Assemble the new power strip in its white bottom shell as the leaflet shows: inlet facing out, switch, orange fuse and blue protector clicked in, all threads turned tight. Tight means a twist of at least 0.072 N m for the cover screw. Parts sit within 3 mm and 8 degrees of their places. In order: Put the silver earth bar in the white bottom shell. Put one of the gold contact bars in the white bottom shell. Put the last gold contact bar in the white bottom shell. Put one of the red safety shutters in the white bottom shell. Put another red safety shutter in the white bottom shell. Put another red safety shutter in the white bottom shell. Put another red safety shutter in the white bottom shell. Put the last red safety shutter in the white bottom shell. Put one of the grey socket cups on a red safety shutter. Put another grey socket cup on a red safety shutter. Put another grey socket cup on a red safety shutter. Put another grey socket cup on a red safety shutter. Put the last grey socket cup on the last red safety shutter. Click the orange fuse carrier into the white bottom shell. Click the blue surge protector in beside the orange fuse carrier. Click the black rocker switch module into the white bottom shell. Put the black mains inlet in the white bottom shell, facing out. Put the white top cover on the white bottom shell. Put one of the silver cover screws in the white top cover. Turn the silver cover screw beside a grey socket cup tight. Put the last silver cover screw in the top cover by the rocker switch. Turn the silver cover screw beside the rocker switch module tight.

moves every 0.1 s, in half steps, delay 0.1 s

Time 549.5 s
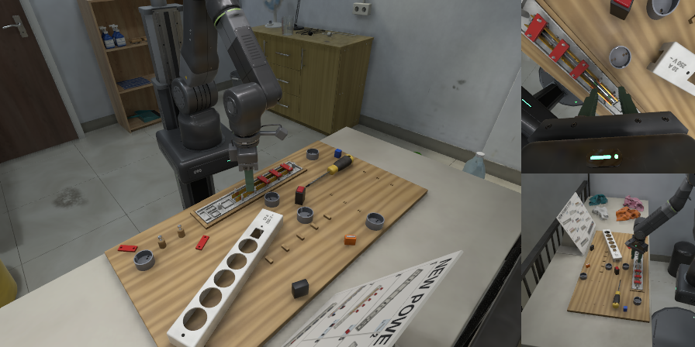C535 R489624410501600501497501400028e472488461

R453500433499598502500
R454500436499600502500
R454500436497600501500
R453500433497600501500
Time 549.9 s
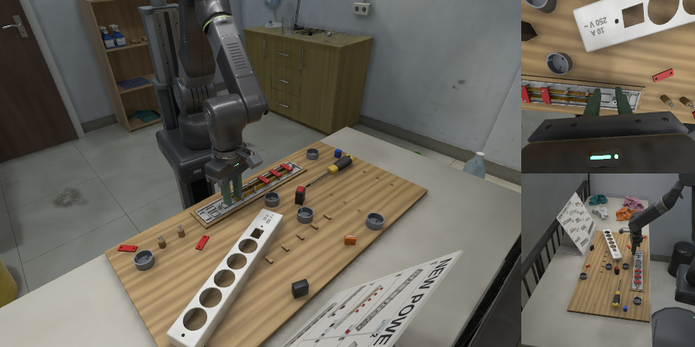C535 R479624396500600500431500428026e469491451

R449500427500596500500
R446502421500592500500
R448510424500592500500
R456518437499586502500
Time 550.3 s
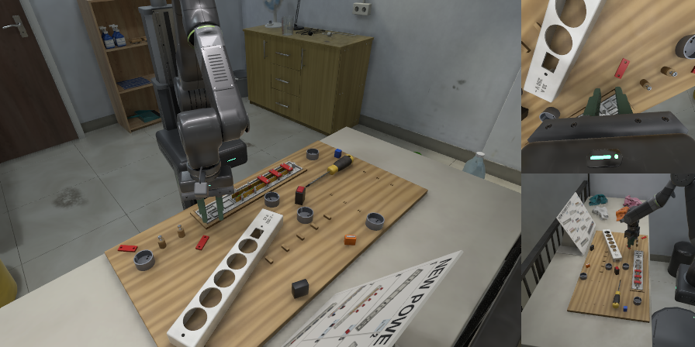C535 R468625379500600500400500491026e465495441

R471522461499562502500
R489522486497536501500
R498514499498516499500
hold
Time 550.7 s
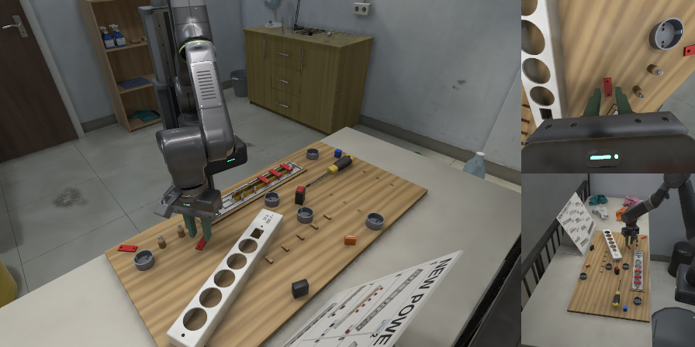C535 R463630372500600500405500531026e463501432

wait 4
R501498503
hold
R501498503
hold
hold
R499510502
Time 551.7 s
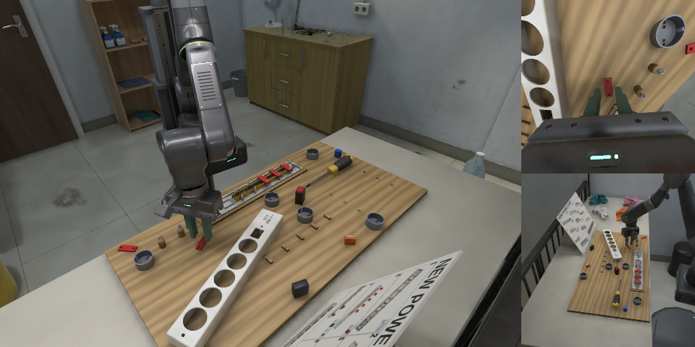C535 R463630372500600500405500531026e463501432

R499522502
R499524502
R501520503
hold
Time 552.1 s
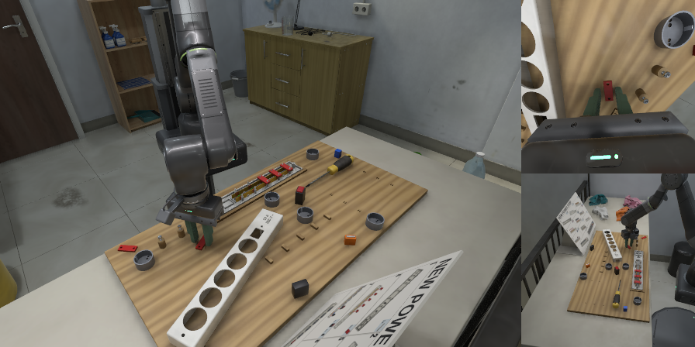C535 R463634372500600500405500531026e464503429

R499502502
hold
R499498502500500500474
hold
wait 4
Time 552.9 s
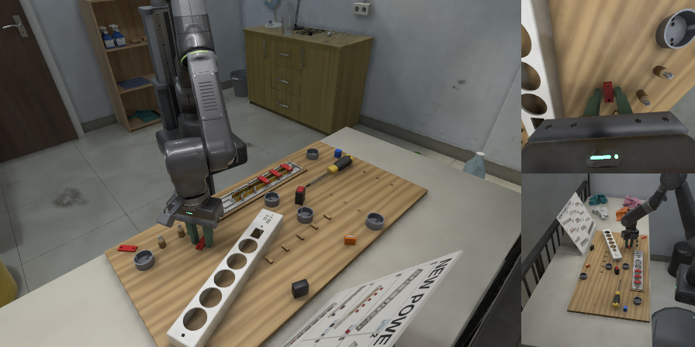C535 R463635372500600500405500531026e464503429

hold
hold
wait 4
R501484503
R502468505500494500500
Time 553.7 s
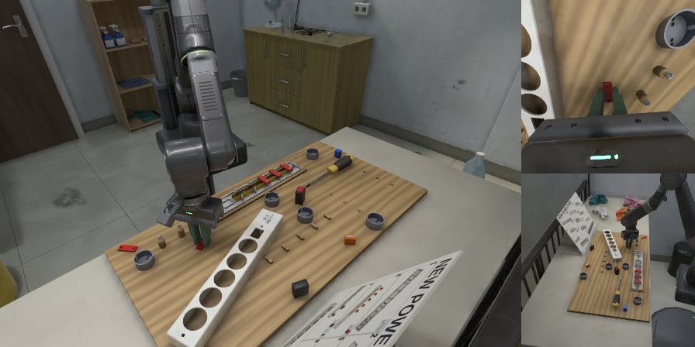C535 R463635372500600500405500531015e464503429

R512450523500476500500
R525442546500458500500
R542452572500450500500
R554474590500446500500
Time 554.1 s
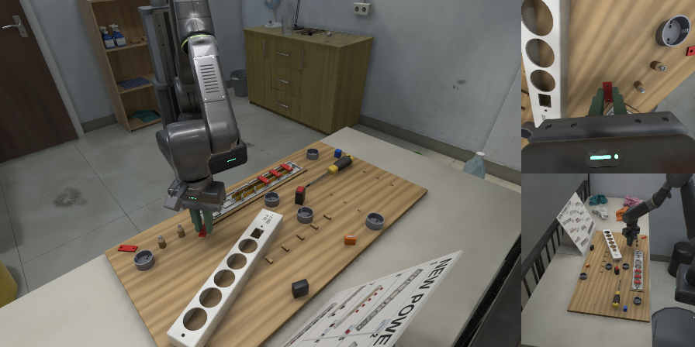C535 R466626377500600500401500515015e463497438

R557490598500444500500
R556496600500442500500
R558500600500446500500
R559502599501450498500
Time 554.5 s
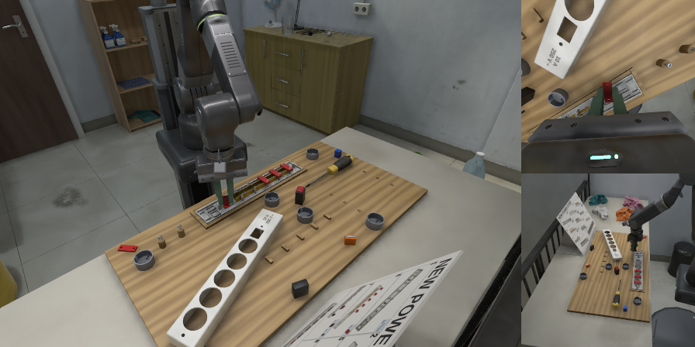C535 R478622396500600499404499474015e467490452

R554506594501454498500
R548510583501460498500
R532518556502470501500
R515524526502482501500
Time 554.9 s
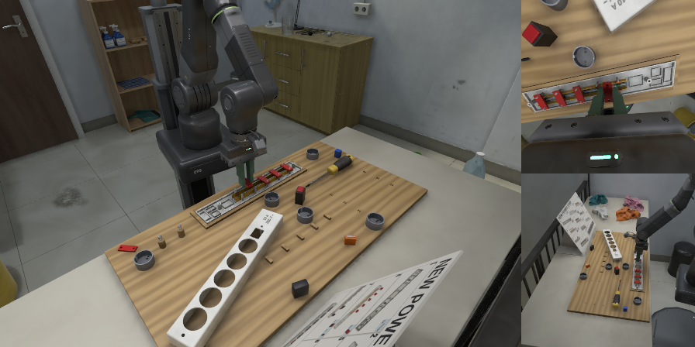C535 R490624418500600499420499440015e472487464

R506518507501492498500
hold
R497500501500500500500
hold
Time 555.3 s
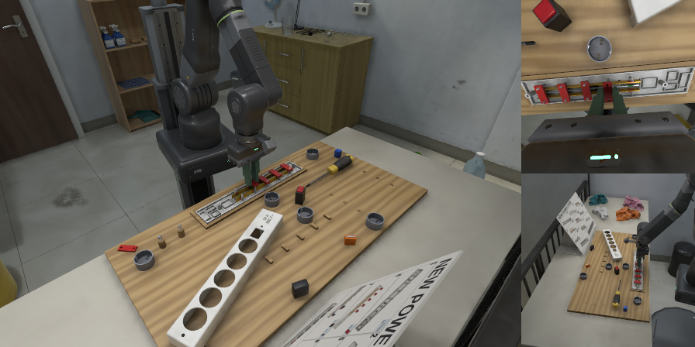C535 R492627420500600500424500435015e474488463

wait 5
R498500499
hold
hold
hold
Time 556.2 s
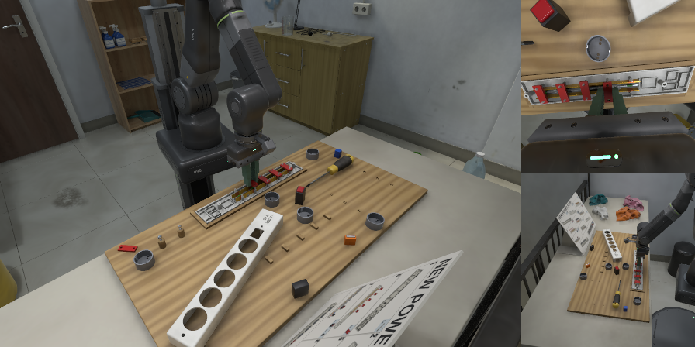C535 R491627419500600500424500436015e474488462

R499500502
R500506500
R500510500
R498510499
R497510501
R499510502
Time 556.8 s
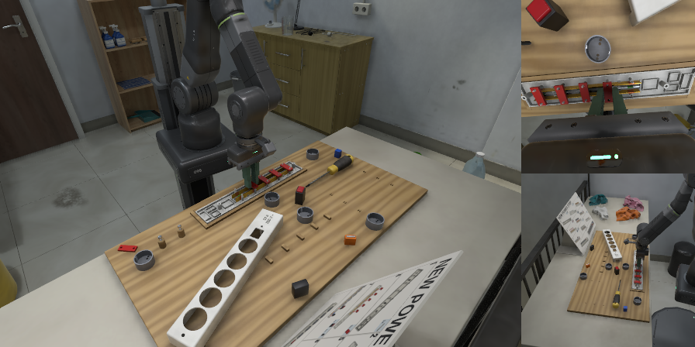C535 R491629419500600500424500436015e475489461

R500508500
hold
hold
R499500502500500500510
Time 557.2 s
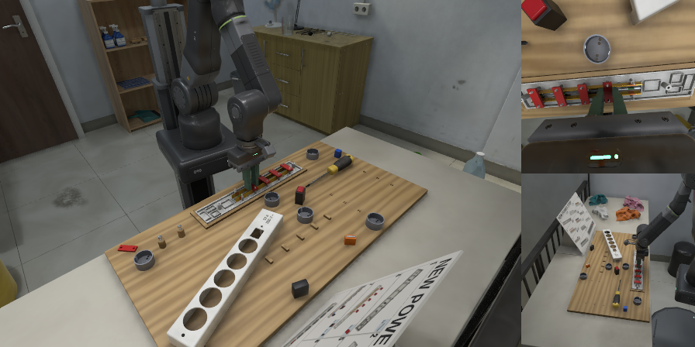C535 R491630419500600500424500436015e476490460

R499500502500500500509
hold
hold
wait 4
R498484499500498500500
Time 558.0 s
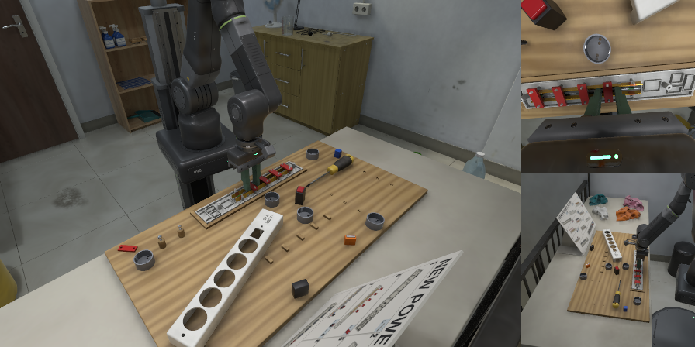C535 R491631419500600500424500436024e476490460

R493468497500496500500
R471462482500490500500
R445468462500484500503
R424480449500480500500
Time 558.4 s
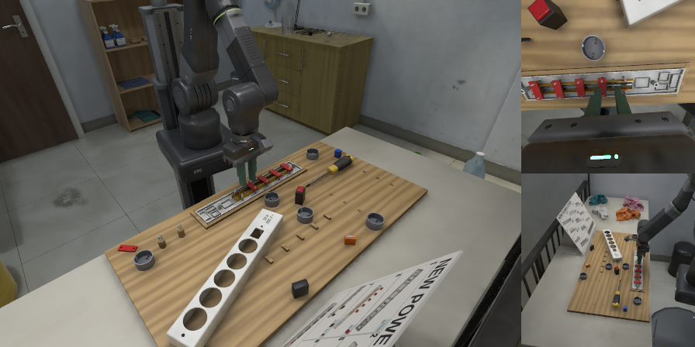C535 R485624415500600500429500430024e470487462

R416490443500480500500
R412498441500478500500
R411500438500474500500
R411500438499472502500
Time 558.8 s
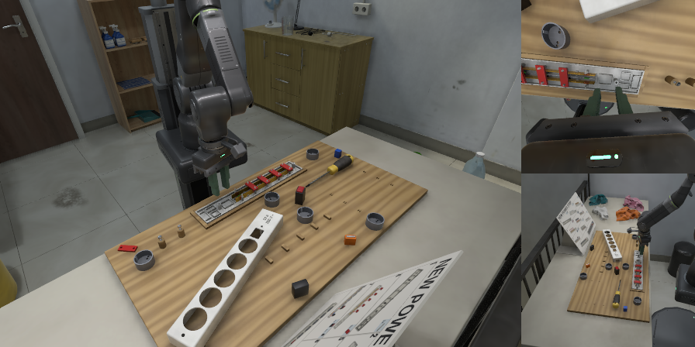C535 R467623402501600500441501419027e462488455

R411500438499472502500
R413500439499472502500
R412500441497470501500
R412500441497470501500
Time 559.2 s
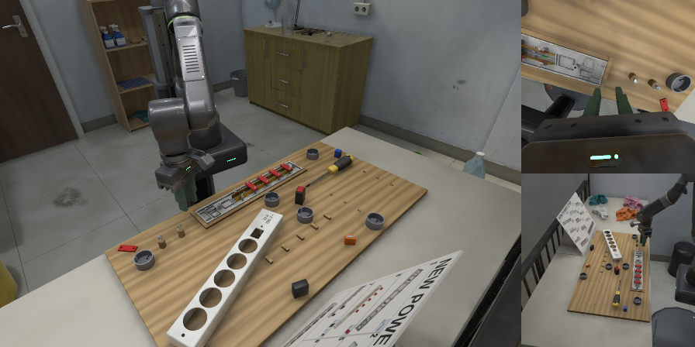C535 R449623389501600500460500408027e454491446

R411500440499474502500
R411502438499476502500
R415504440500478500500
R422512445500480500500
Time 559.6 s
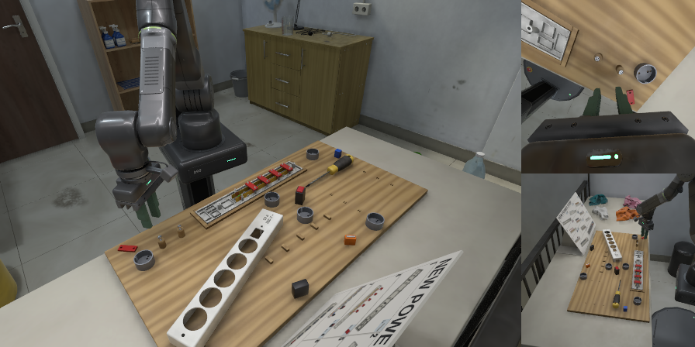C535 R432623378501600500476500403027e448495439

R431522454499482502500
R458528472499486502500
R484528491499492502500
R497516501497496501500
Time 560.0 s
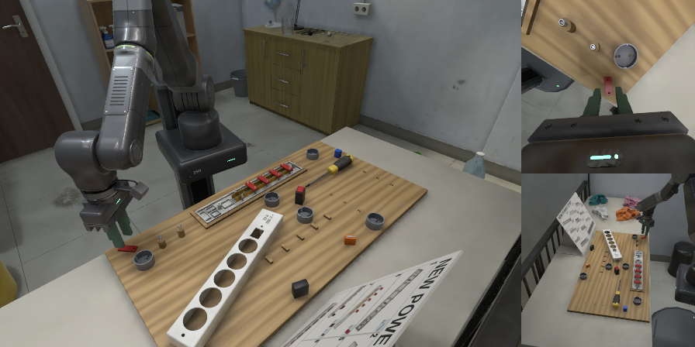C535 R420629369500600500488501401027e440502428

R501506503
hold
hold
hold
hold
